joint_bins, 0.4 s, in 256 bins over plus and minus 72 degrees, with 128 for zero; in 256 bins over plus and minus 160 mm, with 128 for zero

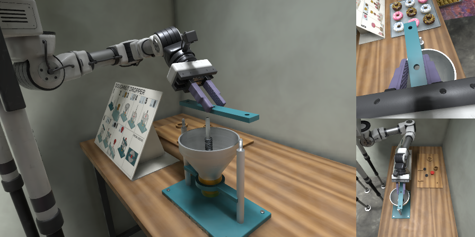R joints -8 95 84 126 97 45 -20, 412 -483 268, -20 -73 -65, -97 26 1, 30. Torso joints 661. Base. Camera -11 -739 399, 72 62 -31, 63 -77 -8

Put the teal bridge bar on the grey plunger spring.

129 128 130 131 134 128 122 0 128 128 128 128
